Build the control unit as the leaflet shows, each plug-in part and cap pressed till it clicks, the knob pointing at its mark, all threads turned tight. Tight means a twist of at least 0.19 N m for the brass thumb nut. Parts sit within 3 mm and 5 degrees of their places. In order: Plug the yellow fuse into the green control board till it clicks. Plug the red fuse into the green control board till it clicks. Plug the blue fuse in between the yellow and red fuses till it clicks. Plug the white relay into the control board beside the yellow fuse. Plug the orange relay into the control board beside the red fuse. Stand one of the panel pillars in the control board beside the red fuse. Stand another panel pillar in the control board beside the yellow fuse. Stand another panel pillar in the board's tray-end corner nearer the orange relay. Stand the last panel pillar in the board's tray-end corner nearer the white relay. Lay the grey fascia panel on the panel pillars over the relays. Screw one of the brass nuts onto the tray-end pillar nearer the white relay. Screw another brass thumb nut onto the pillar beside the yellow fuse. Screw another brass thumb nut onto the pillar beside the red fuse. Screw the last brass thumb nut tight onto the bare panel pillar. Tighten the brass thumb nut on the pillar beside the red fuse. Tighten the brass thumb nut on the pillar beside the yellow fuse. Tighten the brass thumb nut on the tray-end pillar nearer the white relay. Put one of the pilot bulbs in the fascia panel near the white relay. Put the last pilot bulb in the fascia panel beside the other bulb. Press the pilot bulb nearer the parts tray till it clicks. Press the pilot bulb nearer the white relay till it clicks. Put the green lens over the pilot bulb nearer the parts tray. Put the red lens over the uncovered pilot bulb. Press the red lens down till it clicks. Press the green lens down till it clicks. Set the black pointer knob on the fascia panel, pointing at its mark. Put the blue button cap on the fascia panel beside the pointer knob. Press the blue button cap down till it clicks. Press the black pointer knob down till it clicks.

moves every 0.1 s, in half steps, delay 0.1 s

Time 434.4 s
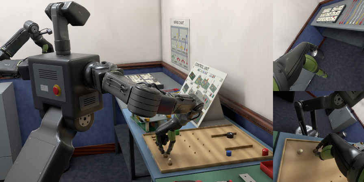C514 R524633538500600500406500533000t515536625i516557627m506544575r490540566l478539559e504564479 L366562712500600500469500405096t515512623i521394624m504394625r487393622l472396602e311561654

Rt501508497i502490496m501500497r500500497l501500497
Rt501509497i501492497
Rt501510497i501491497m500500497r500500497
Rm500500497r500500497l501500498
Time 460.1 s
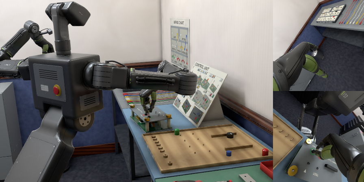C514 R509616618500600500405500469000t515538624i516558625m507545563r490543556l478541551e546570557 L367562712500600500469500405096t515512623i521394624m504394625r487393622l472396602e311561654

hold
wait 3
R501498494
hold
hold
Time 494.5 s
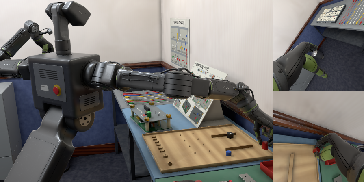C514 R620624534500600500595500468014t516532624i524560625m506562625r490541558l479540552e532558503 L367562712500600500469500405096t515512623i521394624m504394625r487393622l472396602e311561654

R451458541502468500500i499493498r500501499l500501499
R447474545502464500500
R447482545500462502500e476488474
R447486545500462502500r500502499e479492479
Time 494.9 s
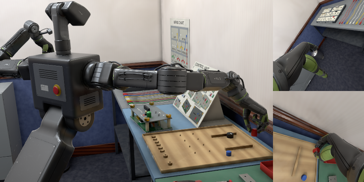C514 R610614542500600500600500491014t516532624i524560626m506562626r490542556l478542551e526553496 L367562712500600500469500405096t515512623i521394624m504394625r487393622l472396602e311561654

R446486546502462500500e481494481
R446486546502462500500e479490481
R447486545502462502500
R447486545500462502500
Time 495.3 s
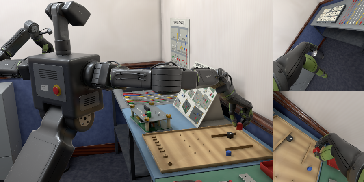C514 R598611552501600500598499519014t516532624i524560626m506562626r490543556l478542551e522551492 L367562712500600500469500405096t515512623i521394624m504394625r487393622l472396602e311561654

R446488546500464500500
R446488546502464500500
R446488546502462502500
R447486545502462502500
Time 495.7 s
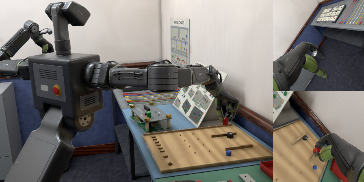C514 R587608561501600500589499545014t516532624i524560626m506562626r490543556l478542551e519549490 L367562712500600500469500405096t515512623i521394624m504394625r487393622l472396602e311561654

R447488545500462502500
R448490547500462500500
R448490547502462500500t500515496
R447490545502464502500
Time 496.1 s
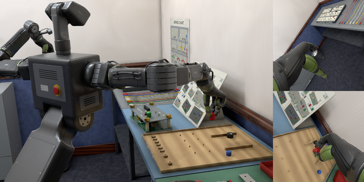C514 R575606571500600500573499569014t516532624i524560626m506562626r490543556l478542551e518549489 L367562712500600500469500405096t515512623i521394624m504394625r487393622l472396602e311561654

R447492545500464502500
R446492546500462500500
R446492546502462500500
R447494545502462500500
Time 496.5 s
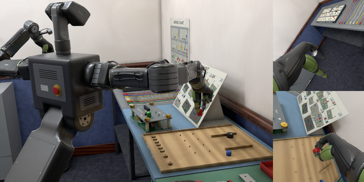C514 R563604581501600501551499586014t515532625i524560626m506562626r490543556l478542551e520550491 L367562712500600500469500405096t515512623i521394624m504394625r487393622l472396602e311561654

R449494545500462500500
R448494547500462502500
R447496545500464502500
R447496545502464500500
